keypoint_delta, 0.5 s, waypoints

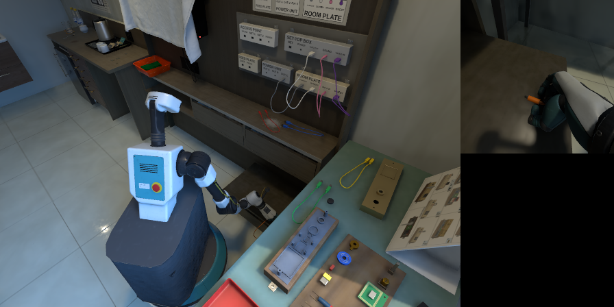R 188 1478 954, 29 92 27, 62 3 -78, 13, tips 17 27 106, 18 66 106, 6 43 74, -10 40 66, -21 39 59. Base. Camera 1643, -5 68 73, 100 7 0

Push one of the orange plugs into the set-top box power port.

R501503502503500495495500505t500505500i500497502m500501499l500500500 B500500500
